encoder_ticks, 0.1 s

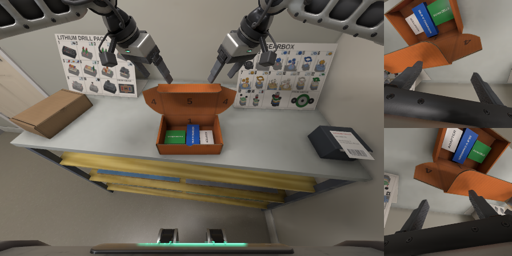R joints 103 38 -90 93 -80 74 -158, 515 -98 1109, 23 32 -92, -58 81 13, 81. L joints 105 41 -93 94 -79 73 -160, 515 115 1109, 24 -32 -92, 57 81 -13, 100. Torso joints 451. Base. Head 0 50. Camera 117 0 1319, 64 0 -77, 0 -100 0
3225,2479,1019,3109,1139,2888,252,81,3245,2510,990,3120,1154,2874,228,100,451,0,0,2048,2048,2616

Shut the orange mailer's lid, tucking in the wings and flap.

3211,2484,1018,3111,1138,2874,255,100,3235,2516,989,3125,1151,2861,240,100,451,0,0,2048,2049,2615
